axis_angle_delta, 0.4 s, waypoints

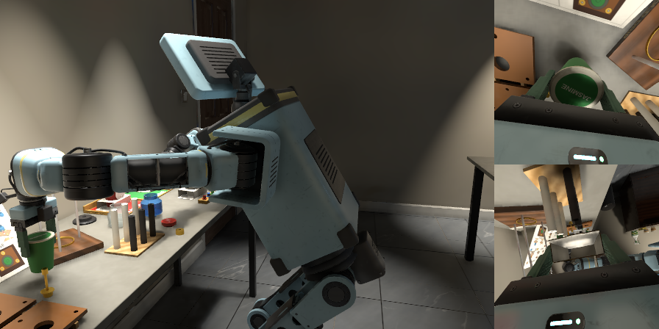R 465 -36 187, 1 87 -50, -100 0 -1, 84. L 596 363 106, 1 0 -100, 1 -100 0, 79. Base. Camera -221 1126 533, 28 -93 -21, -96 -29 -1

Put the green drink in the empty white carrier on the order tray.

right position: -0.1 0.0 0.1; rotation: 0.41 -0.88 -0.25 0.1; gripper: 8.0
left position: -9.4 -5.4 10.6; rotation: -0.96 -0.28 0.09 0.1; gripper: 7.5
base: 0.0 0.0 0.0
